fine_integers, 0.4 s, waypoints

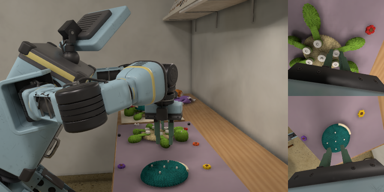R 471 -310 138, 0 0 -100, 95 -30 0, 30. L 537 74 56, -1 0 -100, 98 -21 -1, 20. Base. Camera 353 -1102 440, 7 98 -19, 100 -8 -3
47089,-31031,13794,25318,18525,10,2959,53731,7445,5555,-24420,-19704,66,1970,0,0,0

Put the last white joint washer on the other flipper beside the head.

47133,-31001,13787,25319,18526,4,2959,53728,7455,5355,-24408,-19690,80,3503,3,-2,0
